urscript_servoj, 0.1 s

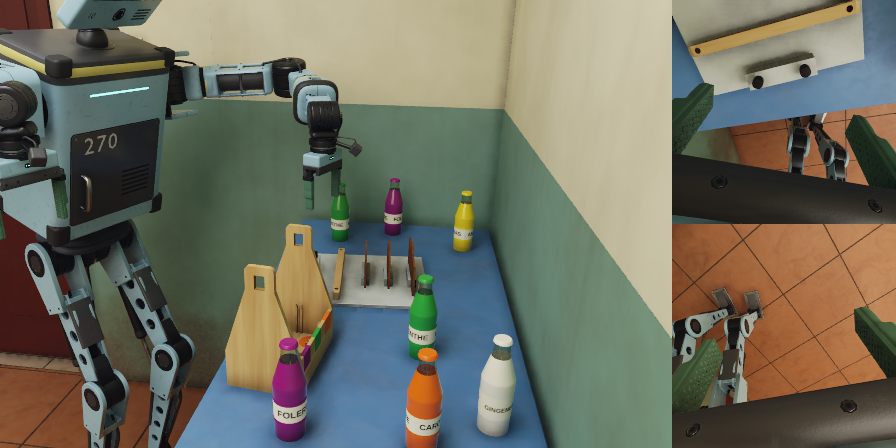R joints 6 109 10 131 -74 79 -137, 310 -378 324, 0 0 -100, 0 -100 0, 110. L joints 110 41 -105 87 95 -79 46, 528 253 233, 0 0 -100, 0 -100 0, 110. Torso joints 492. Base. Camera 1279 -950 697, -48 81 -35, 86 51 1
servoj([0.1036, 1.9085, 0.1708, 2.2934, -1.3002, 1.3713, -2.3940]) # right
rq_move(0) # right
servoj([1.9164, 0.7092, -1.8322, 1.5229, 1.6618, -1.3812, 0.7964]) # left
rq_move(0) # left
set_torso([0.492])
set_base([0.000, 0.000, 0.0000])

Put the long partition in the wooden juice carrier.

servoj([0.0958, 1.9118, 0.1754, 2.2872, -1.2975, 1.3684, -2.3985]) # right
servoj([1.9159, 0.7043, -1.8318, 1.5150, 1.6635, -1.3829, 0.7932]) # left
set_base([0.030, -0.021, 0.0163])
